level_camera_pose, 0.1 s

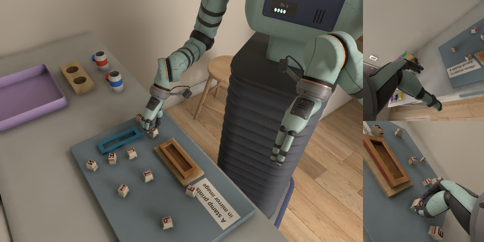R -95 678 626, -1 100 0, -64 -1 -77, 9, tips 12 24 104, 13 54 105, 5 37 62. L 220 474 395, 0 100 0, 53 0 85, 81, tips 13 10 103, 18 -89 104, 3 -90 105. Base. Camera 735, 0 71 70, 100 0 0
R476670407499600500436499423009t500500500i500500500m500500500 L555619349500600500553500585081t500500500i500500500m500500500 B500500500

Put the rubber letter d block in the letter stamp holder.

R480664400500600500432499426000t502516495i502485495m500500497
